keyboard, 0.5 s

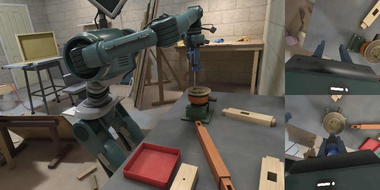R 233 179 895, 1 100 0, 17 0 -99, 28. L 315 269 1092, 30 95 -9, -31 1 -95, 46. Base. Camera 1227, -3 34 94, 100 10 0

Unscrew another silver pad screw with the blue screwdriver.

R> r3 q2 x27
